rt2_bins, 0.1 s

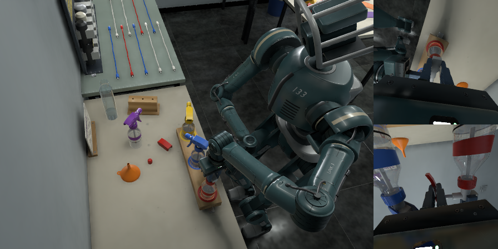R 427 73 157, 99 16 -3, -17 98 -11, 6. L 417 149 187, 0 0 -100, 99 17 0, 20. Base. Camera 678 589 1087, -20 -60 -78, -96 27 4

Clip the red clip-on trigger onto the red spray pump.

0 128 131 128 128 128 128 255 128 128 128 128 128 128 254 128 128 128
